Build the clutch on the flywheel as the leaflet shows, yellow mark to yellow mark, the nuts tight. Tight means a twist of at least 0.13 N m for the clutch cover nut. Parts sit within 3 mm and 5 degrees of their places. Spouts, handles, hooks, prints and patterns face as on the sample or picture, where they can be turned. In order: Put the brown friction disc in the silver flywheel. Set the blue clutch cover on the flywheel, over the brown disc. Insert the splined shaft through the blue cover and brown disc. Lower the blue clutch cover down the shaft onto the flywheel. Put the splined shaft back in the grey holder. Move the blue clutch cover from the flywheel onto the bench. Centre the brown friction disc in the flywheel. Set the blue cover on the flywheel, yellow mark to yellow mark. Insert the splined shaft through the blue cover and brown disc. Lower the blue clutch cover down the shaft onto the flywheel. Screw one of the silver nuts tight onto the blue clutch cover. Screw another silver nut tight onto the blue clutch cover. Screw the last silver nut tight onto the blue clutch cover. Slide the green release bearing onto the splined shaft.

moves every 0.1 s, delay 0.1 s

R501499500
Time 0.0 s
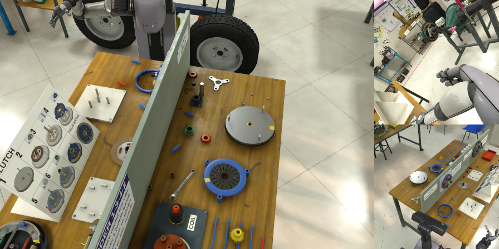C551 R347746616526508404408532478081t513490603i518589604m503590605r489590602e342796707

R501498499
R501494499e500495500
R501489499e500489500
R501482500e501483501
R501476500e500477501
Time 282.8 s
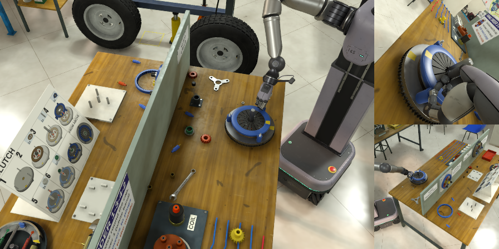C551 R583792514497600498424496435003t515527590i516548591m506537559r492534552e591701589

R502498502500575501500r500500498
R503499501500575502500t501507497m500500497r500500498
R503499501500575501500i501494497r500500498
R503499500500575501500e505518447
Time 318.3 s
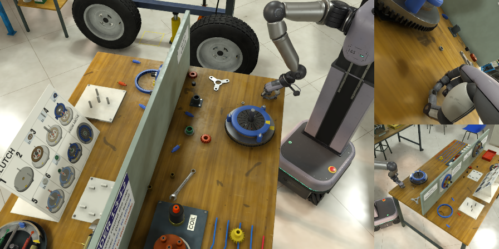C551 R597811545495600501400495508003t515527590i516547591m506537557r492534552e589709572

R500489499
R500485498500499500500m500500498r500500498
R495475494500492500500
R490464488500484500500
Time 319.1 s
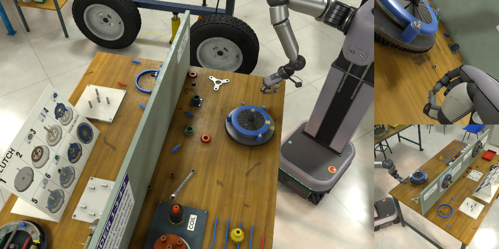C551 R592795540496600500401496485004t515527590i516547592m506538553r492535547e594691583

R484453472500474500500r499501500e524459521
R485455470500474500500e525462515
R486457466500474499500e525465506
R488459464501475499500e525466496
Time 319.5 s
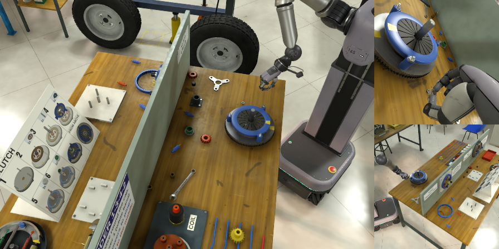C551 R586779530497600500411497454004t515527590i516547592m506538553r491536547e602678588

R491462459500475499500
R496466455500475500500
R505474452500474500500
R515483453500474500500
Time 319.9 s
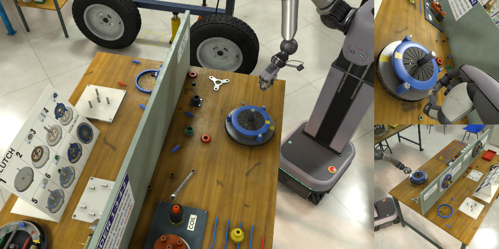C551 R584769518498600499424498434004t515527590i516547592m506538553r491536547e609669582

R528497464500474499500
R536507476499476499500
R530510489499482499500
hold
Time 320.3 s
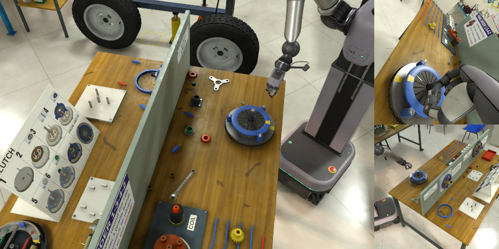C551 R593768507499600499447498415004t515527590i516547592m506538553r491536547e608669577

hold
hold
hold
hold
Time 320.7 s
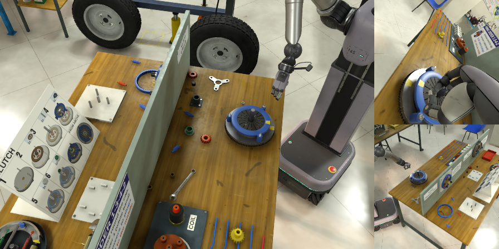C551 R594769507499600498451498413004t515527590i516547592m506538553r491536547e607670578

B503502498
B510508494
B522516488
B533524482
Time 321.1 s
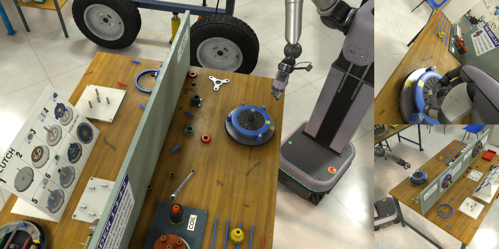C551 R594769506499600498450498414004t515527590i516547592m506538553r491536547e607670574

B543530476
B549534473
B552535471
B552535471
